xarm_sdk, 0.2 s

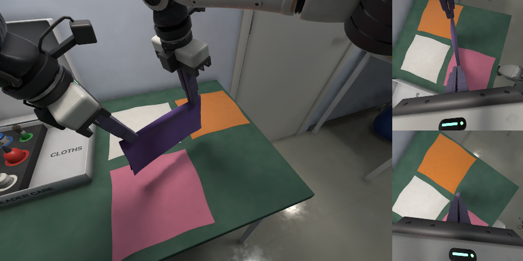R 548 -34 199, 17 -19 -97, -77 -64 0, 2. L 420 117 200, 27 -32 -91, -76 -65 0, 2. Base. Head -5 46. Camera 150 -7 482, 69 -6 -72, -9 -100 0
right.set_servo_cartesian([548.3, -34.4, 198.7, -179.9, -14.8, -50.0])
right.set_gripper_position(16)
left.set_servo_cartesian([420.2, 117.3, 199.9, 180.0, -24.7, -49.8])
left.set_gripper_position(15)
base.move(0.0, 0.0, 0.0)
head.move(-5.1, 46.0)

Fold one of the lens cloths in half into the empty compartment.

right.set_servo_cartesian([548.3, -33.1, 198.7, -179.7, -14.8, -49.9])
right.set_gripper_position(21)
left.set_servo_cartesian([419.6, 117.6, 200.0, 180.0, -24.6, -49.8])
left.set_gripper_position(20)
base.move(0.0, 0.0, 7.2)
head.move(-5.0, 45.9)
